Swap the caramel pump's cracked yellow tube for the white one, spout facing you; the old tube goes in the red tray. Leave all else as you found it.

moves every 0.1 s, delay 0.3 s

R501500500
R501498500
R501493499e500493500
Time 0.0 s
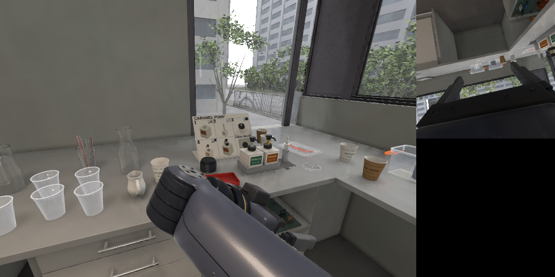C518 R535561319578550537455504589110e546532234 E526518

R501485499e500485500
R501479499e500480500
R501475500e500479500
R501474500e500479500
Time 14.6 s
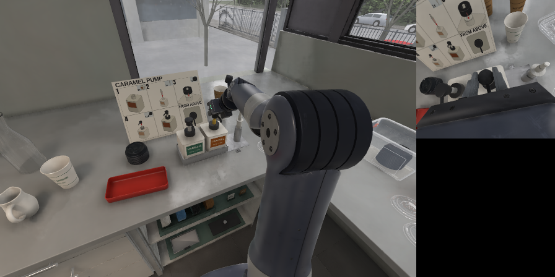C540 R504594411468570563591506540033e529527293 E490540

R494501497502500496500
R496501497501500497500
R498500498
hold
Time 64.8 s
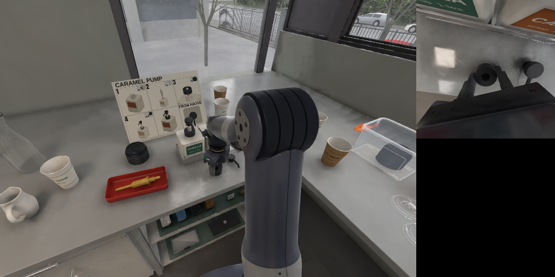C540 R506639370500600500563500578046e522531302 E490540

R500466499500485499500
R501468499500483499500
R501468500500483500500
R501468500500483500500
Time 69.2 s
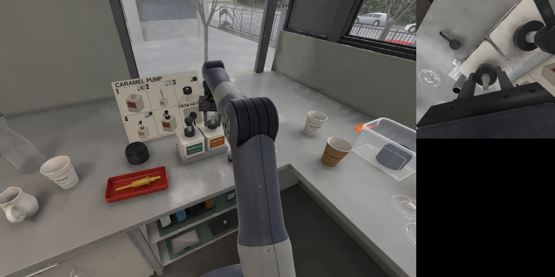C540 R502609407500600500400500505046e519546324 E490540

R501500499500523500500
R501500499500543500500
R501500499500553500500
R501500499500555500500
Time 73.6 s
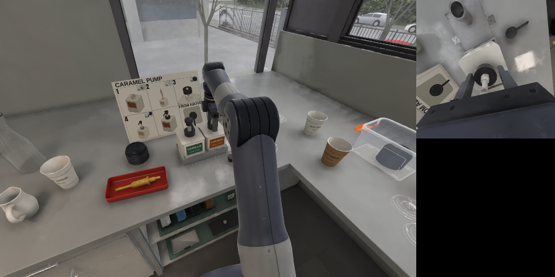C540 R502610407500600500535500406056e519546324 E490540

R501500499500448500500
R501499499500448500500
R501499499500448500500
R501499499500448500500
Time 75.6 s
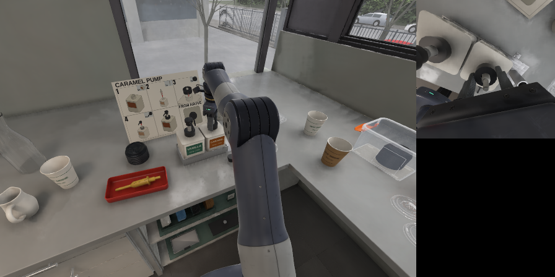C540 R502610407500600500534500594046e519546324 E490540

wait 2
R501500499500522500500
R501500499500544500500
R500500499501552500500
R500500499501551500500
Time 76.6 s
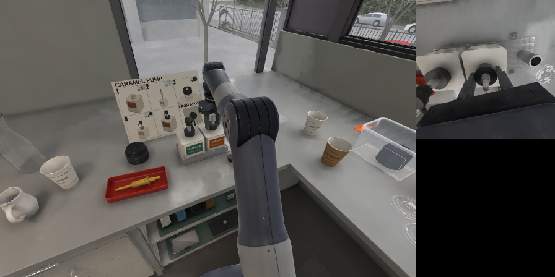C540 R502611407500600500591500541046e519546324 E490540

R501500499500552500500
R501500499500552500500
R501500499500552500500
R501500499500552500500
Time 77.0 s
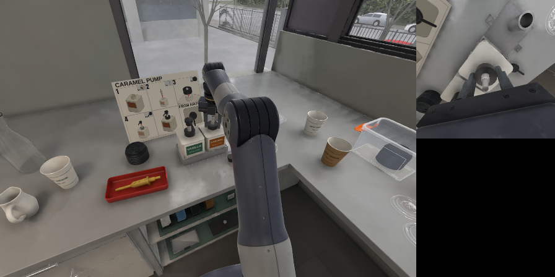C540 R502611407500600500593500464046e519546324 E490540

R501500499500552500500
R501500499500553500500
R501500499501552500500
R501500499501552500500
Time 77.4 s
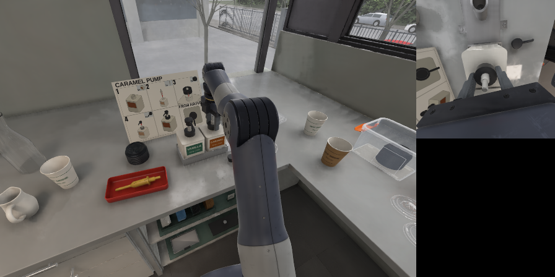C540 R502611407500600500541500409046e519546324 E490540

R501500499500552500500
R501500499500552500500
R501500499500552500500
R501500499501549500510
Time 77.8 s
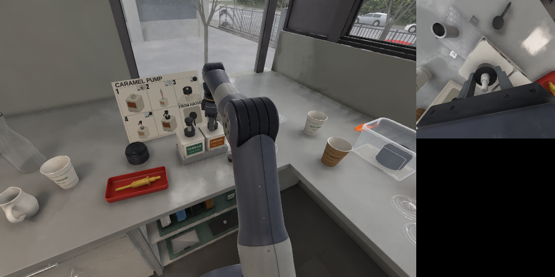C540 R502611407500600500463500407046e519546324 E490540

R500500499501530500500
R500499499500510500500
hold
R501499499500496500500
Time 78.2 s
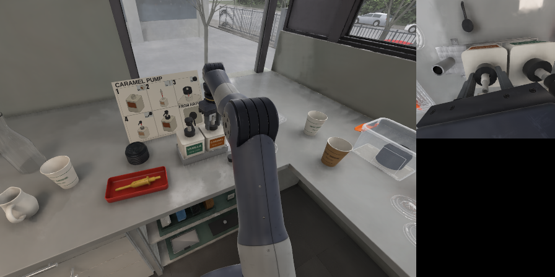C540 R503611407500600500411500454055e519546324 E490540

R501499499500478500500
R501499499500459500500
R501499499500450500500
R500499499500448500500
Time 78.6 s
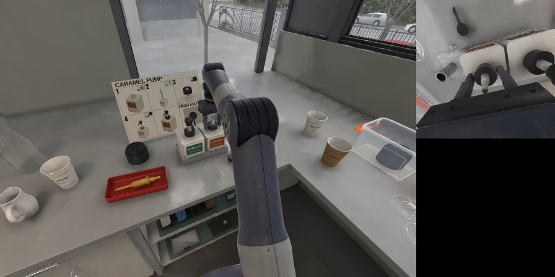C540 R502611407500600499412500452056e519546324 E490540

R500499499500447500500
R501499499500447500500
R501499499500448500500
R501499499500449500500
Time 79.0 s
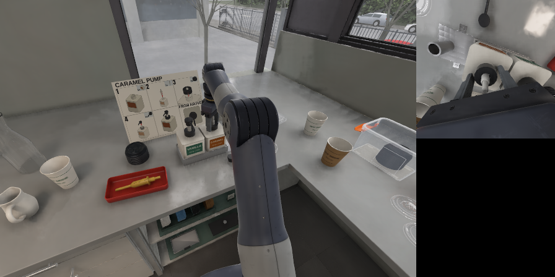C540 R502611407500600500468500405056e519546324 E490540

R500499499500448500500
R501499499500448500500
R501499499500448500500
R501499499500448500500
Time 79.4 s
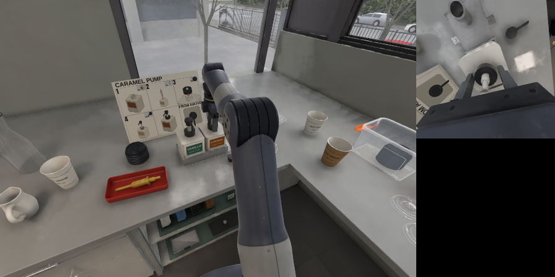C540 R502611407500600500544500410056e519546324 E490540

R500499499500448500500
R500500499500448500500
R501500499500449500500
R501499499500449499500
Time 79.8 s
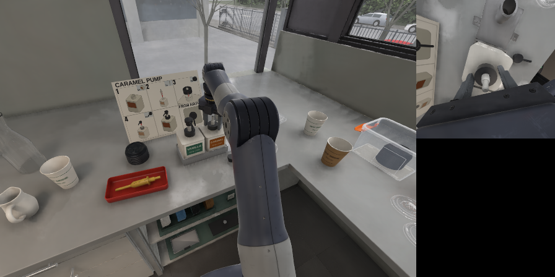C540 R502611407500600500595500469056e519546324 E490540

R501499499500448499500
R500499499500448500500
R501499499500449500500
R501499499500448500500
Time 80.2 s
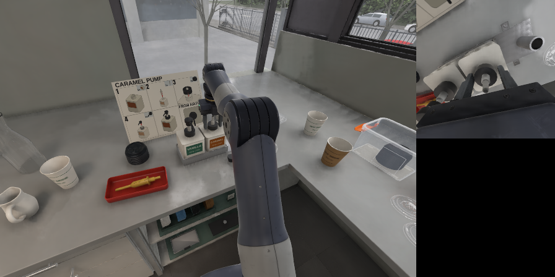C540 R502611407500600500589500545056e519546324 E490540

R501499499500448500500
R500499499500449500500
R500499499500448500500
R501499499500448500500
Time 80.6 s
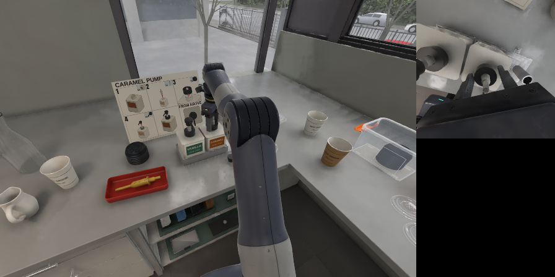C540 R502611407500600500532500595056e519546324 E490540

R501499499500448499500
R501499499500448499500
R500500498500449500500
R501500499500451500500
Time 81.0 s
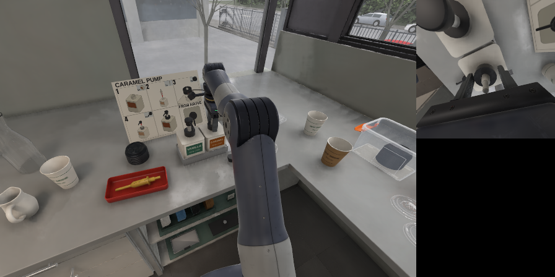C540 R502611407500600500455500589056e519546324 E490540

R501499499500470500500
R501499499500490500500
hold
R500499499500500500460
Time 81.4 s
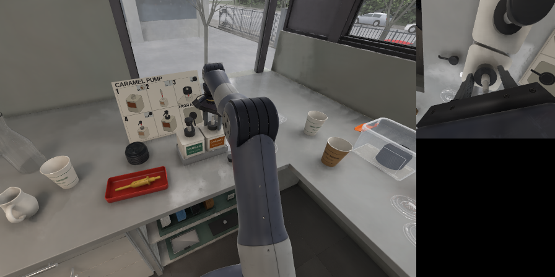C540 R502611407500600500407500537056e519546324 E490540

R500499499500500500460
R501499499500500501460
R501499499501500501460
R500499499501500500490
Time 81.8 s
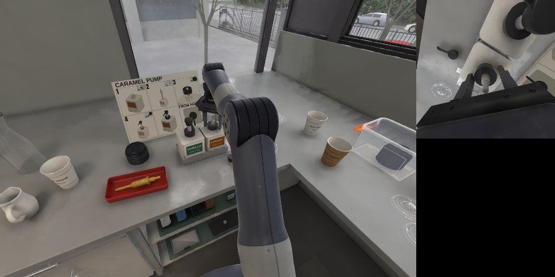C540 R502611407500600499406501534049e519546324 E490540

R500499499500500500490
R501499499500500500490
hold
hold
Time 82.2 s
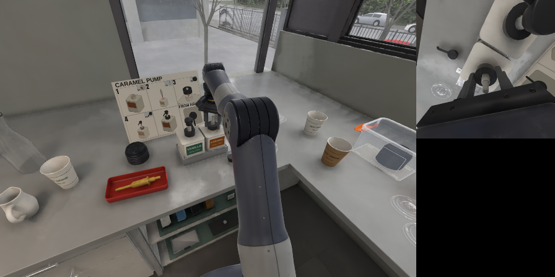C540 R502611407500600500406500534046e519546324 E490540

hold
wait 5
R501498498500521500500
R501499498500542500500
R500499499500549500500
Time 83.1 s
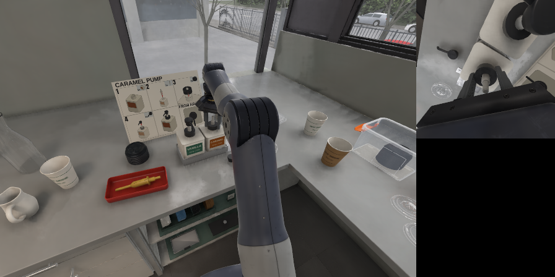C540 R502611407500600500406500534046e519546324 E490540

R500499499500550500500
R500499499501551500500
R501498499501551501500
R501499499501551501500
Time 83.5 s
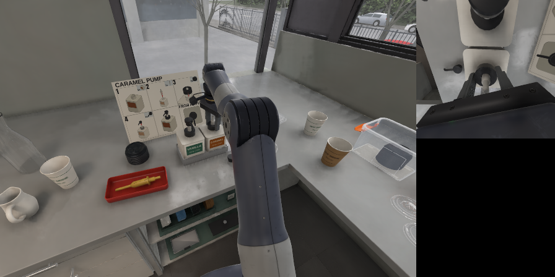C540 R502611407500600499441501580046e519546324 E490540

R501499499500550500500
R501499499500550500500
R501499499500550500500
R501499499500550500500
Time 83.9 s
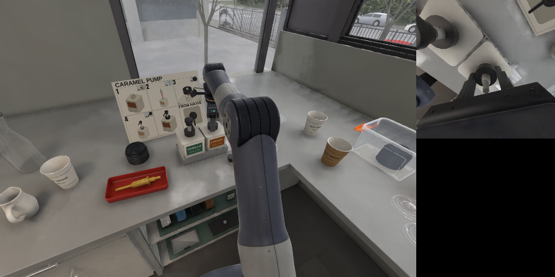C540 R502611407500600500522500597046e519546324 E490540

R501499499500551500500
R501499499500551500500
R501498499500550500500
R501498499501550500500
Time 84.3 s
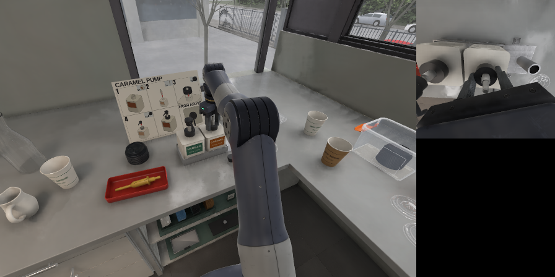C540 R502611407500600500583500555046e519546324 E490540

R501499499501549500500
R501499499500541500500
R501499500500533500500
R501498499500528500500
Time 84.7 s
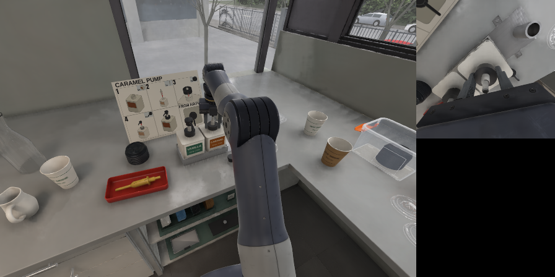C540 R502611407500600500599500484046e519546324 E490540

R501498499501526499500
R501498499501516499500
R501498499500506500500
hold
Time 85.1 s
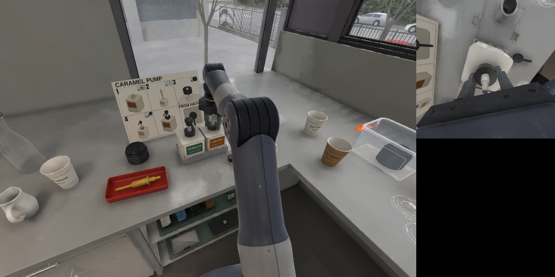C540 R502611407500600500582500443046e519546324 E490540

hold
R501498499500502500518
hold
hold
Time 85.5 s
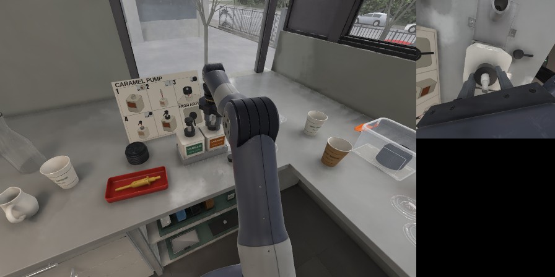C540 R502611407500600500580500440046e519546324 E490540

hold
hold
hold
R500498499501499500500
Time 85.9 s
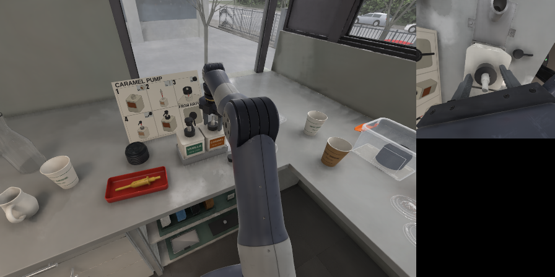C540 R503611407500600500579500439064e519546324 E490540

R500494499503497500500
R502488498505493500506
R504483495508489499500
R507485489510487499500
R510493481511485499500
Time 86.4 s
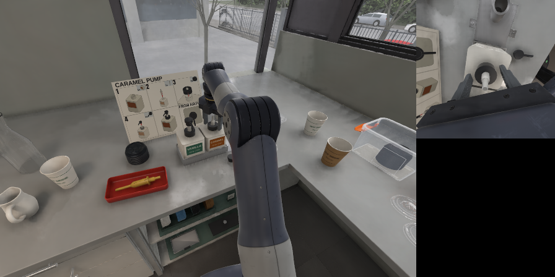C540 R503609407500600504582502443066e519544321 E490540

R515499476511485499497
R520500475512485499500
R523500477512485499496
R525500477511485499500
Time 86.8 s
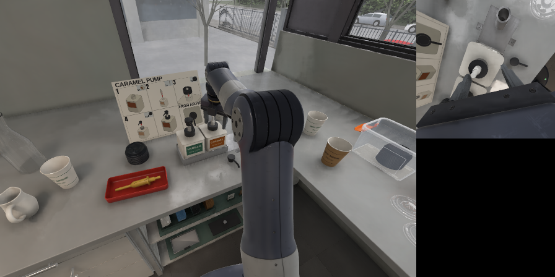C540 R507605400499598520593508463067e523533306 E490540

R525502478511485499496
R524504479511485499500
R521506482511485499496
R517510485511485499500
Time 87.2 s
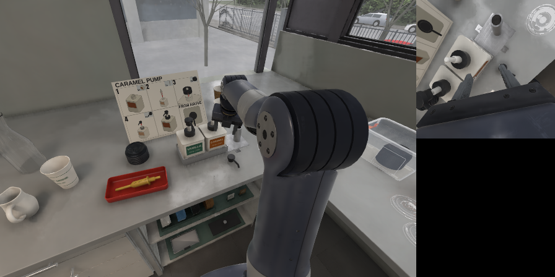C540 R517606390494593536598512487059e528526288 E490540

R514515488511484499500
R510520491511484499500
R506525495511484499500
R502529498512484499500
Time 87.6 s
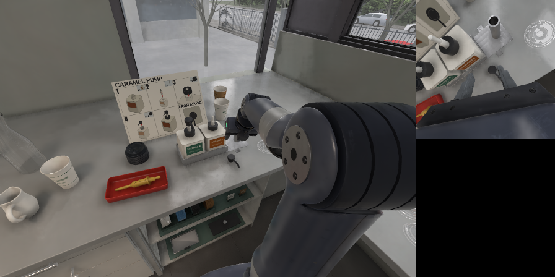C540 R525611384485586549599511512055e531524278 E490540

R500532500512485499500
R499531500511485499500
R499527501509487499500
R499518501507492499500
